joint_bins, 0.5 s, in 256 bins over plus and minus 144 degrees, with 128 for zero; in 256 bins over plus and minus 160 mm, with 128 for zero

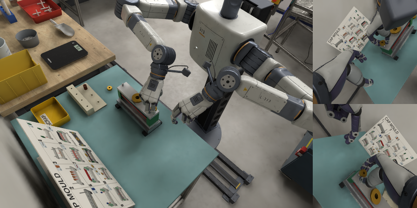R joints 105 11 -97 104 69 -65 68, 492 116 1016, 0 0 -100, 84 54 0, 20, tips 14 27 124, 24 62 126, 6 62 125, -10 43 56, -22 42 51. L joints 123 76 -105 136 81 -70 49, 430 241 1061, 0 0 -100, -97 26 0, 68, tips 15 -5 125, 24 -88 125, 7 -88 125, -10 -40 66, -21 -39 60. Torso joints 662. Base. Camera 784 535 1709, -36 -49 -79, -84 54 5

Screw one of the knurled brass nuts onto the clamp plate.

127 128 128 127 128 128 128 14 128 128 128 128 128 128 128 128 128 128 128 128 128 128 128 128 128 128 128 128 128 128 182 128 128 128 128 128 128 128 128 128 128 128 128 128 128 128 128 128 128 128
